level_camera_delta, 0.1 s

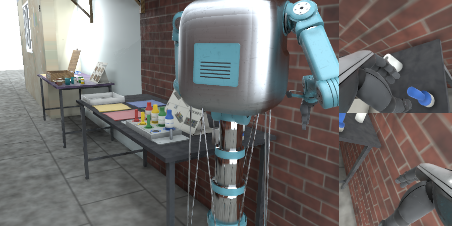R 596 352 1331, 0 100 0, 40 0 91, 96, tips 15 -12 123, 21 106 124, 4 106 125. L 392 382 1671, 0 100 0, -39 0 -92, 47, tips 15 -16 125, 21 -78 125, 4 -78 126. Base. Camera 532, 0 22 98, 100 0 0

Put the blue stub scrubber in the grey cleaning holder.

R500500500 L507507502500500499499t500501500i500500500m500500500 B500500500
